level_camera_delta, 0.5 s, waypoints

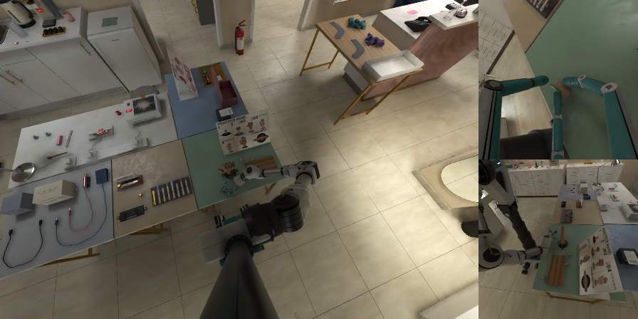R -126 1202 263, -73 60 -32, 49 79 37, 22, tips 0 -25 199, 13 7 201, -12 6 200. Base. Camera 1234, 0 92 40, 100 0 0

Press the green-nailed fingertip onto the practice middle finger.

R501502501501500500485t500500500i487498496m513499496 B500500500
